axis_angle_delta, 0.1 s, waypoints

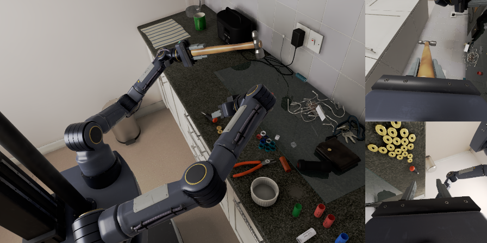R 580 57 159, -30 65 -70, -94 -8 33, 52. L 636 308 286, 59 -75 30, 18 -24 -95, 32. Camera 307 -559 844, 13 68 -72, 92 -35 -17

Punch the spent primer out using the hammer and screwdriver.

right position: 0.1 3.6 -1.7; rotation: -0.33 -0.76 0.55 9.0; gripper: 4.6
left position: 0.0 -0.1 0.1; rotation: -0.76 -0.65 -0.06 1.6; gripper: 0.0
